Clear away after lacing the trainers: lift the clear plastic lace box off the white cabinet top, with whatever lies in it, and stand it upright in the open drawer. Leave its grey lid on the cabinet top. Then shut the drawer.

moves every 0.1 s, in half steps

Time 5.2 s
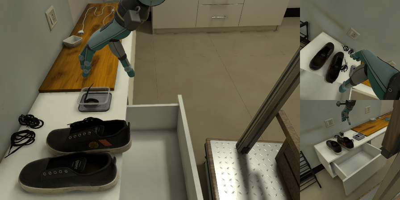C540 R469577375500600500400500508096t515488623i521606624m504606625r487607622l472604602e514432372

R502498500
Rt500499499i500502499
R502498500t500492497i500509496m500505498r500503499
Rt498485492i500516491m500513492r500510495l499505497
Rt499480487i500521485m500518487r500513491l499511492
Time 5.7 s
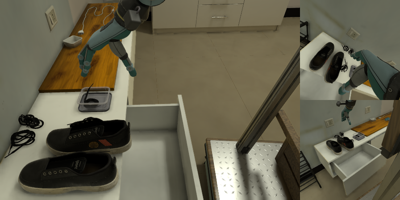C540 R469577375500600500400500508096t515484621i521609623m504609624r487608621l472605602e514432372

Rt500483486i500515488m500518486r500519485l498517485
Rt500491492i500510490
Rt501496495i500506494m500506495r500509493
Rr500504497l500504495
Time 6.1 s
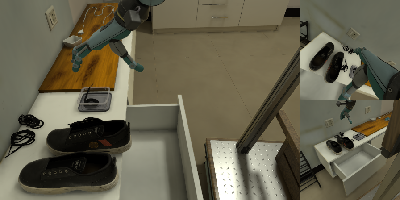C540 R469577375500600500400500508096t514464607i521629608m504629609r487629606l470621589e514432372

Rl499504495
R499502504499500502500
R496506511497500505500
R488520527494498508500
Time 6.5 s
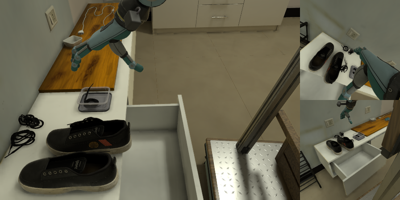C540 R469578375499600500400499508096t515464606i521630607m504630608r487631605l470623586e513433373

R480532546491496512500
R469550571486494520500
R463562587481492525500l500502498
R457572598478492530500
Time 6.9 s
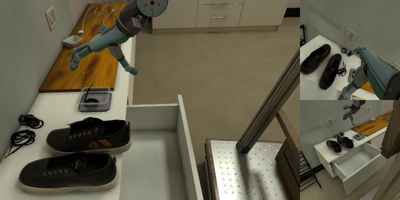C540 R463586386489599492401489504096t515464606i521630607m504630608r487631605l469624584e507442387

R454576603478490530500
R452578604485492522500
R450578604494496508500
R448578603505498495500
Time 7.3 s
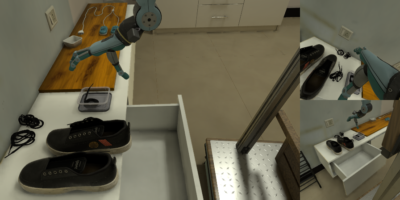C540 R455599402479597484402479502096t515464606i521630607m504630608r487631605l469625583e502460409

R448578601511500487500
R447578599515500484500
R445578599516500482500
R447578597516500482500
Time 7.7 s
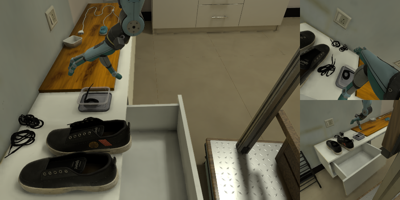C540 R447612419489599491401489500096t515464606i521630607m504630608r487631605l469625583e500471416

R448576592514500482500
R456570582513500485500
R461560571511500487500
R472546554510502491500
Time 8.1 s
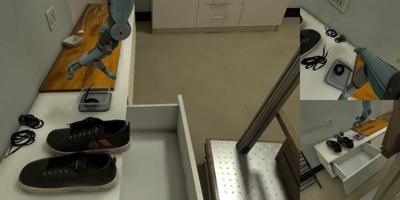C540 R440624433498600497400498499096t515464606i521630607m504630608r487631605l469625583e500483422

R480532538507502494500
R489518521
hold
hold
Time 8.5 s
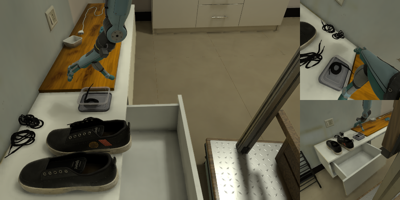C540 R438628437500600500400500500096t515464606i521630607m504630608r487631605l469625583e500489424

hold
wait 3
R503494497
hold
hold
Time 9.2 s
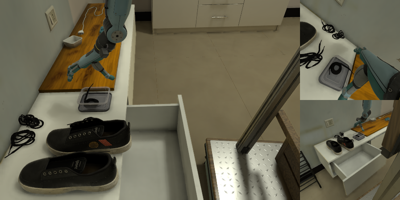C540 R438627436500600500400500500096t515464606i521630607m504630608r487631605l469625583e500489424

hold
hold
R500502500
R500516500e500518510
R500536500e500536518
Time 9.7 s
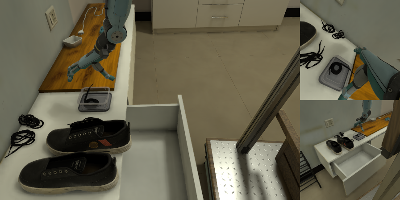C540 R438629436500600500400500500096t515464606i521630607m504630608r487631605l469625583e500489424

R500554500e500554525
R500562498e500560525
R500560500e500560525
R502552500e499552523
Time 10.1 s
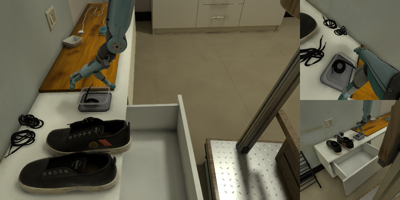C540 R438639436500600500400500500096t515464606i521630607m504630608r487631605l469625583e500498428

R504534499e503534522
hold
hold
hold
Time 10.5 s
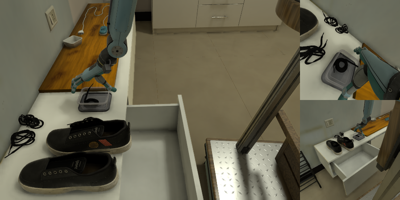C540 R438642436500600500400500500096t515464606i521630607m504630608r487631605l469625583e500502430

hold
R501506494500498500500
R501514487
R501520485
R501520487
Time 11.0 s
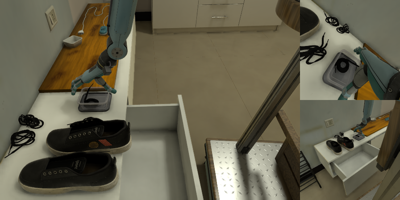C540 R438644435500600500400500499096t515464606i521630607m504630608r487631605l469625583e500504430

R501514494
hold
hold
hold
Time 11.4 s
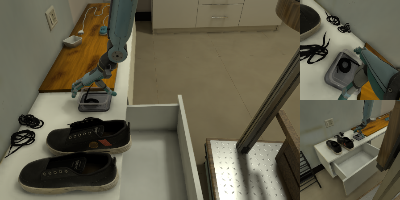C540 R438646434500600500400500499096t515464606i521630607m504630608r487631605l469625583e499506429

Rt500502502i500498502m500498502r500498502l500499502
Rt500505505i500495505m500495505r500495504l501496505
Ri500494505r500495504
Rt500503504i500494505m500495504r500495504l502495505
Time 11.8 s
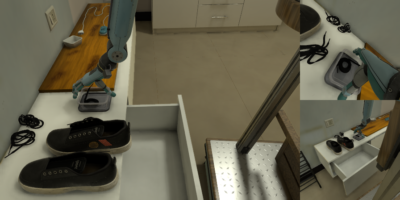C540 R438646434500600500400500499096t515468610i521625612m504626613r487626608l470621588e499506429

Rt500502502i500494505m500494504r500496504l502495505
Rt500503502i500494504m500495504r500496504l501496504
Rt500503502i500493505m500495504r500495504l500497503
Rt500503502i500494504m500495504r500494504l500496504
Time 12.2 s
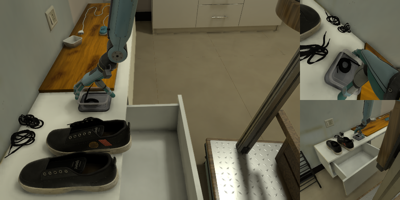C540 R438646434500600500400500499096t515471613i521618617m504619618r487620613l472616593e499506429

Rt500503502i500495504m500495504r500494504l500496504
Rt500504502i500499500m500495503r500495504l500495504
Rt500498499i500500499m500494503r500495503l500495504
Rm500494503r500494503l500496503
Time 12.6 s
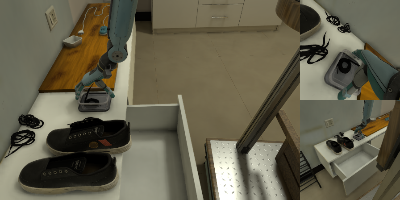C540 R438646434500600500400500499096t515472614i521617618m504612622r488614618l472610598e499506429

Rm500495503r500494503l500496503
Rm500495503r500499500l500495503
Ri500501500m500495502r500501499l500494504
Rm500495501
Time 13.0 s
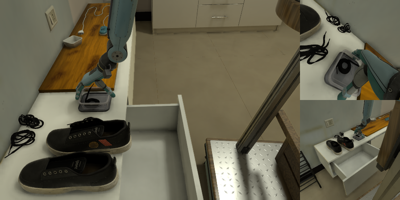C540 R438646434500600500400500499096t515470613i521617617m504607625r487612618l471605602e499506429

Rt500502501m500499500l500499500
Rt500506503i500497501
R502498500t500508504i500496502m500499501l500501499
R502488500t499505502m500497500
